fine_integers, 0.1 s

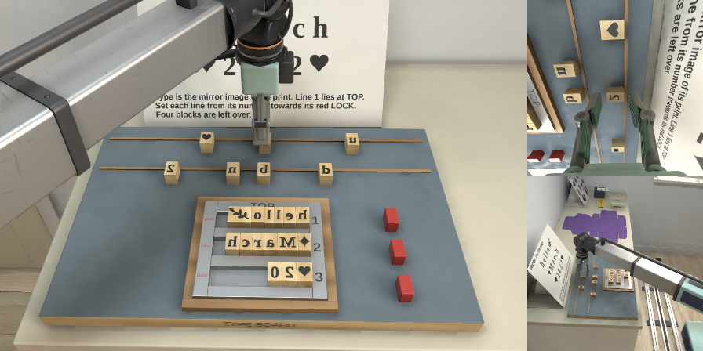R 522 709 71, 0 0 -100, -1 100 0, 40. Camera 551 103 584, -3 70 -72, 100 4 -1
52152,70921,7135,-187,31399,-38,4014

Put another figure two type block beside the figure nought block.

52152,70921,6535,-198,31404,-32,4014
